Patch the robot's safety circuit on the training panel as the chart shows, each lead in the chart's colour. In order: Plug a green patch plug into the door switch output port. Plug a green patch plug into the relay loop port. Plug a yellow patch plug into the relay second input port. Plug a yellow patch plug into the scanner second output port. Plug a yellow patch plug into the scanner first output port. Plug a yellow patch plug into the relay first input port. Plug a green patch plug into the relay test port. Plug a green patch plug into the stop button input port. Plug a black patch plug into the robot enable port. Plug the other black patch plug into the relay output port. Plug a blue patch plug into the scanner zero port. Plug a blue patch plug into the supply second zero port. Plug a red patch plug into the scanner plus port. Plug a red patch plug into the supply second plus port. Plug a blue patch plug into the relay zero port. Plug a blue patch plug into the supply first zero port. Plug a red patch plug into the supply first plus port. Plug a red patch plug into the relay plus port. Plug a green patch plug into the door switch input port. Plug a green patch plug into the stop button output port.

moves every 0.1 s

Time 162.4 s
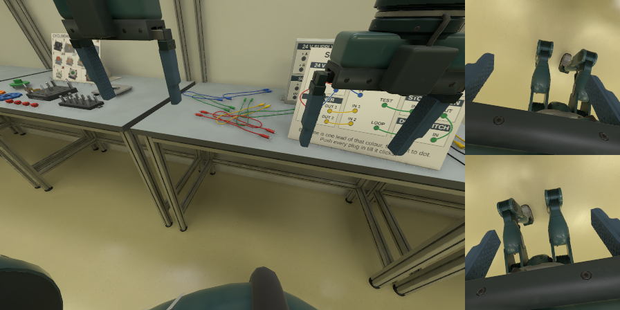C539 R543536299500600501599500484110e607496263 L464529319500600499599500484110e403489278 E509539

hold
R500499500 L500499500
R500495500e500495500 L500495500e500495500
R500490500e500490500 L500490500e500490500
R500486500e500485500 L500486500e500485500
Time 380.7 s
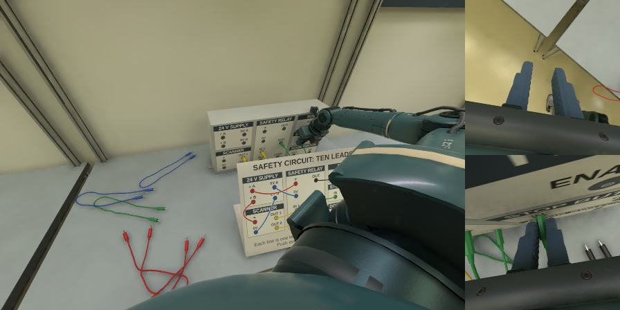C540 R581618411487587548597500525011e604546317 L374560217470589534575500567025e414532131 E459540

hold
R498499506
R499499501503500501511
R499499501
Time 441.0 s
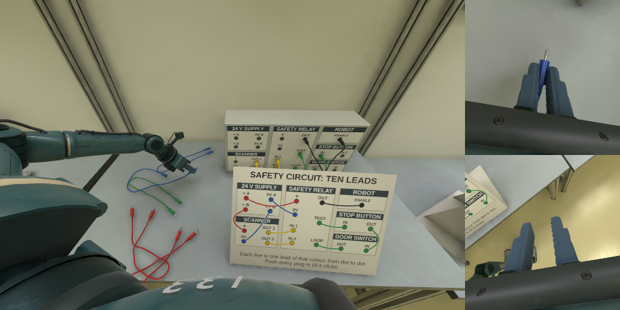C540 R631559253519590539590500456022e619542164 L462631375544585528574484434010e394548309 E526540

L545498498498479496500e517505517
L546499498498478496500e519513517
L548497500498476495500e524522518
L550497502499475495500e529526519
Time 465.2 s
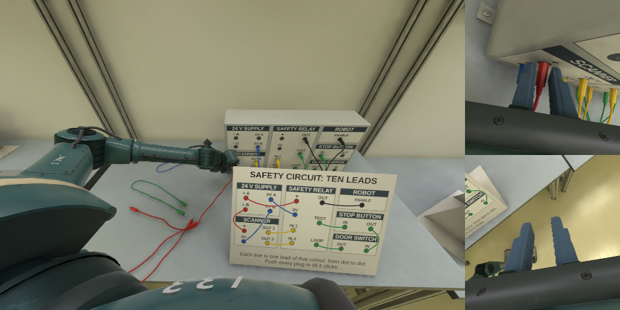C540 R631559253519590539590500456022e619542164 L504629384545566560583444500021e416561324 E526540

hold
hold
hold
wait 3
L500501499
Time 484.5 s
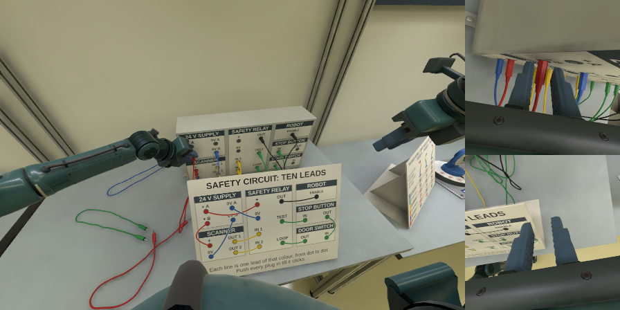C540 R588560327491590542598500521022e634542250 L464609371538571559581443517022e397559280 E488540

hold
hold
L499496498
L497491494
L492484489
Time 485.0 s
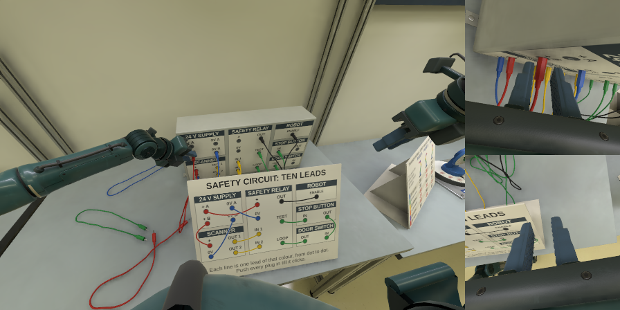C540 R588560327491590542598500521022e634542250 L463606369538571559581443517022e395558279 E488540

L485480484499499501503
L473481480499498503500
L462486477498497504500e473486474
L450494475498496505500e471487468
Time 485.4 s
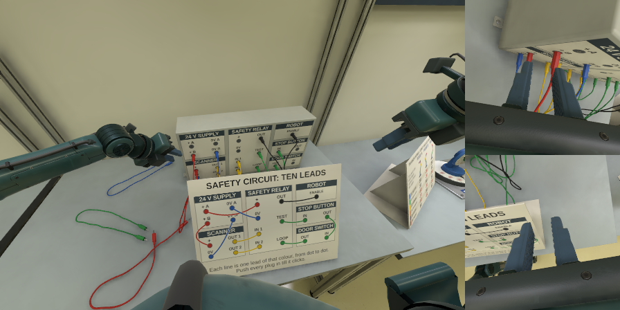C540 R588560327491590542598500521022e634542250 L450599360532574560582447521025e386553271 E488540

L442501474497496506500e472490464
L437505474497495506500e473493459
L437505474497495506500e478494461
L437506474496495507500e481494461
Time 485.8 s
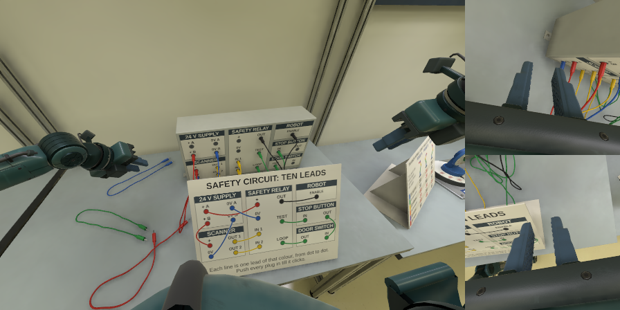C540 R588560327491590542598500521022e634542250 L424601349521578558585456528025e375549254 E488540

L436506473496495507500e484493461
L436505473496494507500
L437505474496494506500
L437506474496495506500
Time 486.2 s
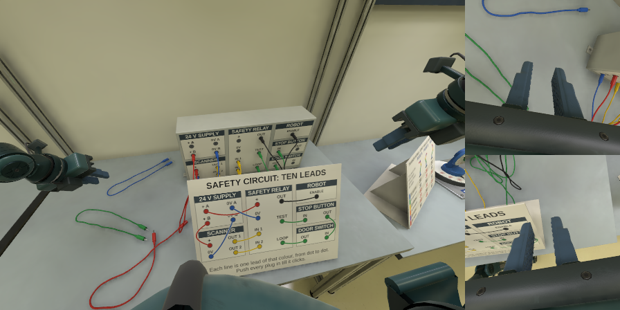C540 R588560327491590542598500521022e634542250 L396603337509583555586466538025e369547238 E488540

L436507474496495507500
L436508474496496507500
L437510474496497506500
L437512475497497506500
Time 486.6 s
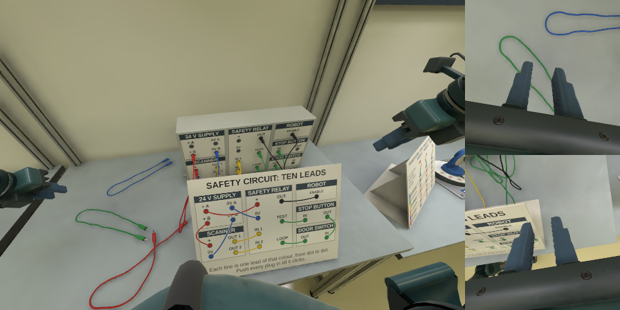C540 R588560327491590542598500521022e634542250 L369606326498586550587477544025e367546225 E488540

L438513475497497507500
L438514475497498507500
L438514475496499507500
L437513475496498507500
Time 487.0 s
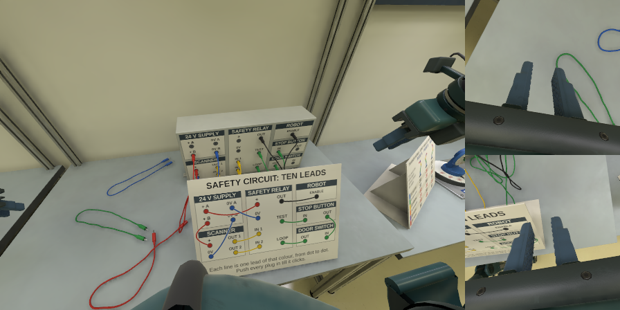C540 R588560327491590542598500521022e634542250 L342612315488588546588488547025e367546219 E488540

L439513476497498506500
L444512478497499506500e499500504
L452510481497499506500e500500507
L467506488
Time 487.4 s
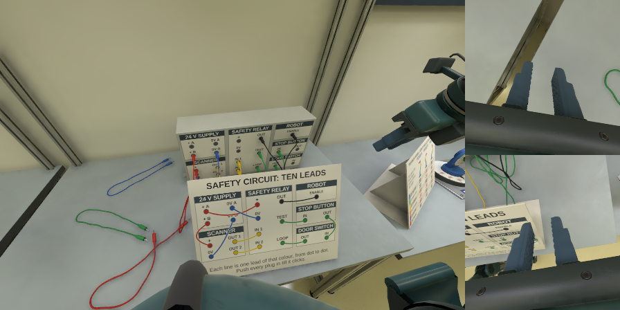C540 R588560327491590542598500521022e634542250 L319617305480589542587497549025e367547220 E488540

L480505492499499502500
L491502497
L497501499
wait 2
B500500499
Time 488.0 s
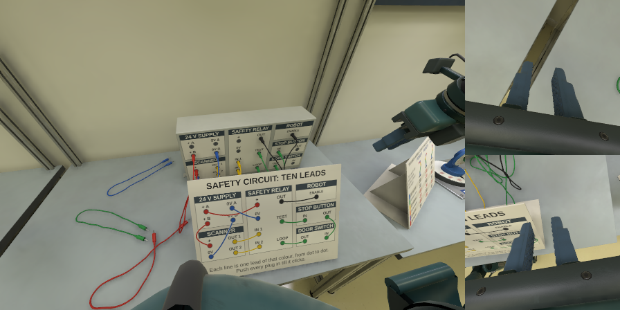C540 R588560327491590542598500521022e634542250 L316618304479588541587498549025e367547221 E488540

B498501489
B496503472
B494504454
B494505445
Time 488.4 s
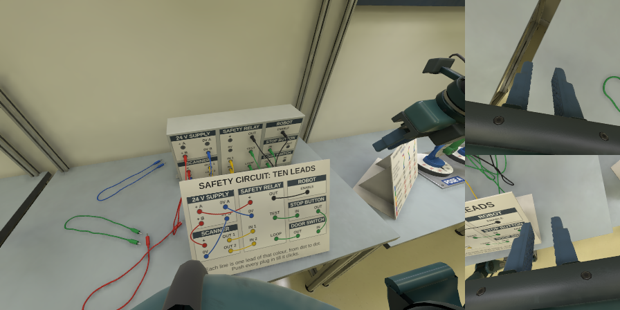C540 R588560327491590542598500521022e634542250 L316618304479588541587498549025e367547221 E488540

B494505446
B495504457
B497502475
B498501488
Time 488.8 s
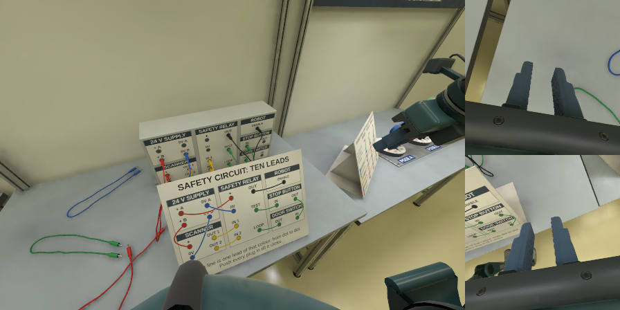C540 R588560327491590542598500521022e634542250 L316618304479589541587498549025e367547222 E488540

B497501482
B495502465
B493503450
B493504446
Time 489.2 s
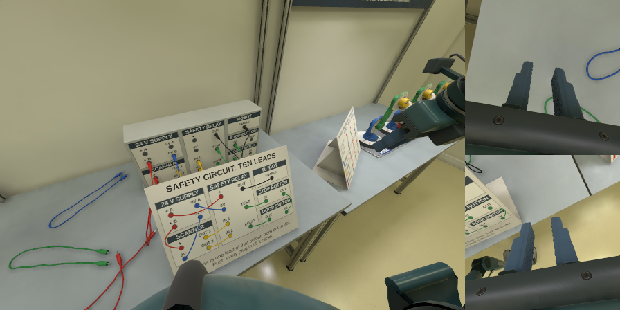C540 R588560327491590542598500521022e634542250 L316618304479588541587498549025e367547221 E488540

B493503451
B495502467
B498501485
B499501486
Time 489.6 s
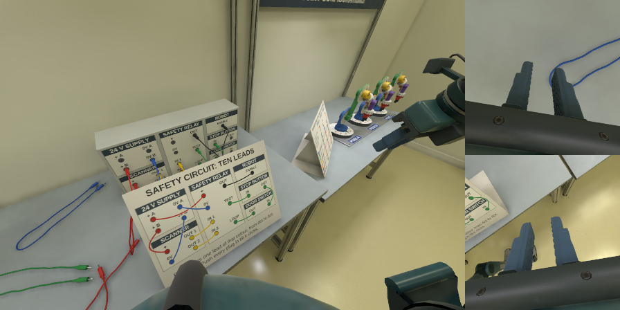C540 R588560327491590542598500521022e634542250 L316618304479588541587498549025e367547222 E488540

B496501472
B494502454
B493502446
B493502447
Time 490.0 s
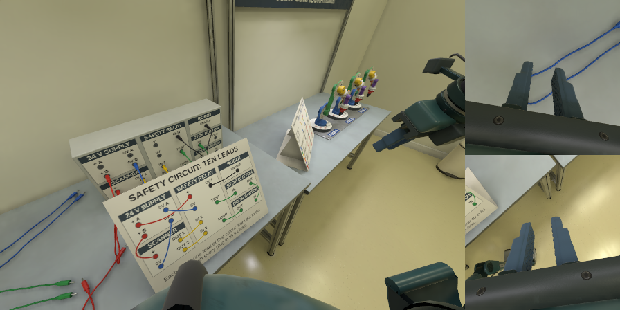C540 R588560327491590542598500521022e634542250 L316618304479588541587498549025e367547222 E488540

B494502459
B496501477
B498500487
B498500480
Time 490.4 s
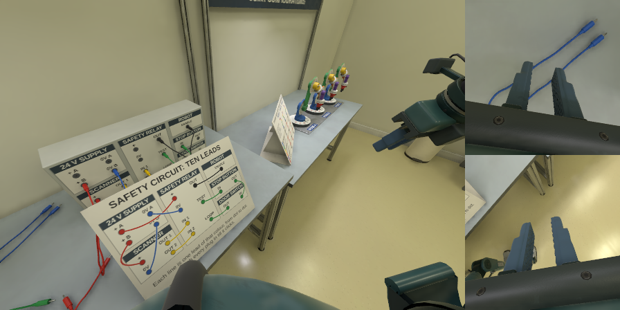C540 R588560327491590542598500521022e634542250 L316618304479589541587498549025e367547222 E488540

B495501462
B493501448
B492501445
B493500453
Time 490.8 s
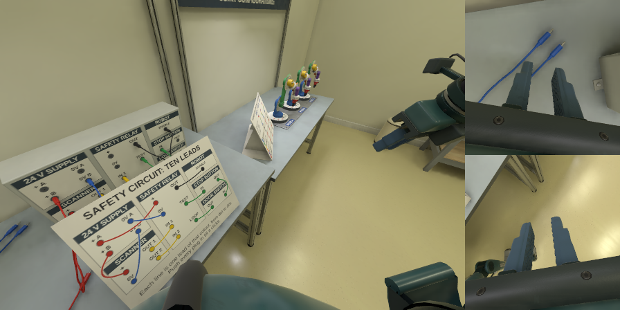C540 R588560327491590542598500521022e634542250 L316618304479588541587498549025e367547222 E488540

B496500469
hold
hold
hold
